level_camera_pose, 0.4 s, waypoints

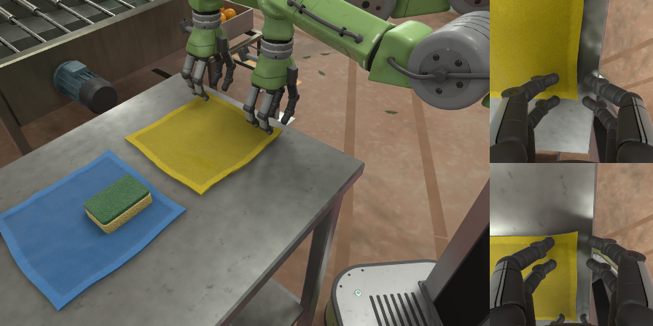R -93 478 756, -5 100 -5, 68 7 73, 44, tips 18 -30 147, 18 30 147, -18 30 147, -18 -31 147. L 43 478 627, -5 100 -5, 68 7 73, 34, tips 18 25 147, 18 -25 147, -18 -25 147, -18 25 147. Camera 1358, -2 69 72, 100 2 0
R477619439495600495568507573044t500500500i500500500m500500500r500500500 L511620407495600495568507573034t500500500i500500500m500500500r500500500

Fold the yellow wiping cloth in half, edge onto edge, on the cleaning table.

R477622439495600495568507573028t500508498i500488498m500488498r500512498 L511622407495600495568507573034t500501500
